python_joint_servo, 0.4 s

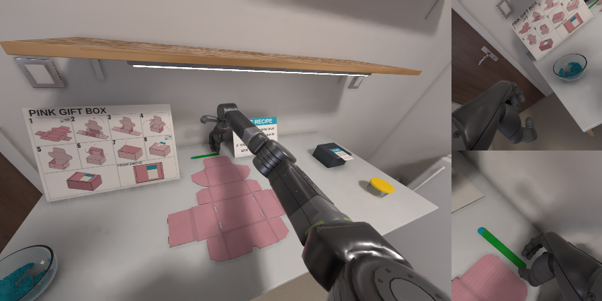R joints 87 31 -52 34 61 -80 2, 675 -387 821, -33 8 -94, 94 -6 -34, 22, tips 14 27 124, 23 65 125, 6 64 125, -10 41 60, -22 41 53. L joints 132 108 -99 124 93 -73 3, 369 432 953, 8 -2 -100, -96 26 -8, 22, tips 16 -21 107, 16 -73 108, 6 -44 74, -10 -40 66, -22 -39 59. Torso joints 188. Base. Head -34 29. Camera 148 -50 1285, 64 -49 -59, -55 -83 9
right.servo_j([1.512, 0.543, -0.915, 0.591, 1.057, -1.398, 0.042])
right.gripper.move(0.022)
right.move_thumb(0.014, 0.027, 0.124)
right.move_index(0.023, 0.065, 0.125)
right.move_middle(0.006, 0.064, 0.125)
right.move_ring(-0.010, 0.041, 0.060)
right.move_little(-0.022, 0.041, 0.053)
left.servo_j([2.312, 1.884, -1.728, 2.160, 1.620, -1.272, 0.045])
left.gripper.move(0.022)
left.move_thumb(0.016, -0.021, 0.107)
left.move_index(0.016, -0.073, 0.108)
left.move_middle(0.006, -0.044, 0.074)
left.move_ring(-0.010, -0.040, 0.066)
left.move_little(-0.022, -0.039, 0.059)
torso.move(0.188)
base.move(0.000, 0.000, 0.000)
head.move(-0.591, 0.509)

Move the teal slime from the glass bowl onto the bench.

right.servo_j([1.529, 0.548, -0.912, 0.605, 1.055, -1.424, 0.049])
right.gripper.move(0.030)
right.move_thumb(0.015, 0.024, 0.125)
right.move_index(0.023, 0.069, 0.125)
right.move_middle(0.006, 0.069, 0.126)
right.move_ring(-0.010, 0.041, 0.063)
right.move_little(-0.022, 0.040, 0.058)
left.move_ring(-0.010, -0.040, 0.065)
left.move_little(-0.021, -0.039, 0.059)
